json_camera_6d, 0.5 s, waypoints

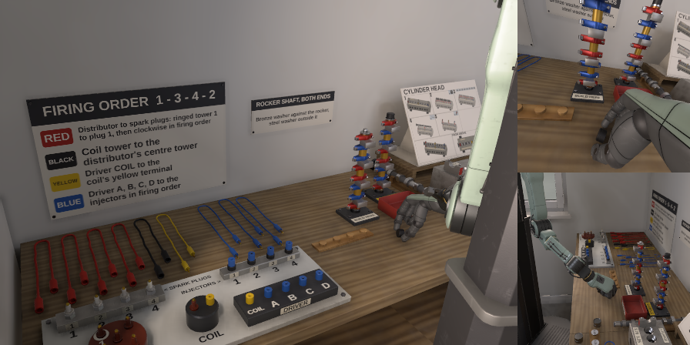R 430 176 1281, -41 85 34, -9 -41 91, 22, tips 20 28 148, 20 85 150, 8 52 89, -13 48 79. Base. Camera 1501, 2 -91 -41
{"arm": {"position": [0.430, 0.176, 1.281], "rotation": [-0.908, -0.338, -0.247, -0.094, -0.411, 0.907], "gripper": 0.022, "thumb": [0.020, 0.028, 0.148], "index": [0.020, 0.085, 0.150], "middle": [0.008, 0.052, 0.089], "ring": [-0.013, 0.048, 0.079]}, "base": [0.000, 0.000, 0.000]}

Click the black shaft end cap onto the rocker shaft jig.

{"arm": {"position": [0.425, 0.174, 1.281], "rotation": [-0.978, 0.209, -0.026, -0.112, -0.412, 0.904], "gripper": 0.022, "thumb": [0.020, 0.027, 0.148], "index": [0.020, 0.084, 0.150], "middle": [0.008, 0.052, 0.089], "ring": [-0.013, 0.049, 0.079]}, "base": [0.000, 0.000, 0.000]}
